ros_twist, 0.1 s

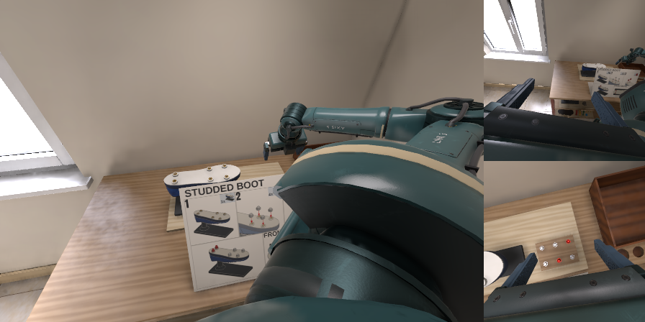R 300 -622 214, 24 -37 -90, -71 -70 10, 110. L 266 311 600, 64 -62 -45, -74 -66 -13, 110. Base. Head -54 38. Camera 80 -70 631, 46 -64 -62, -81 -59 0

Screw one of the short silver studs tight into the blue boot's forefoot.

right_twist: {linear: {x: -0.009, y: 0.006, z: -0.008}, angular: {x: 0.07, y: 0.05, z: -0.01}}
right_gripper: {position: 0.070}
left_twist: {linear: {x: 0.000, y: 0.000, z: 0.000}, angular: {x: 0.00, y: 0.00, z: 0.00}}
left_gripper: {position: 0.110}
cmd_vel: {linear: {x: 0.000, y: 0.000}, angular: {z: 0.00}}
head: {pan: 0.00, tilt: 0.00}
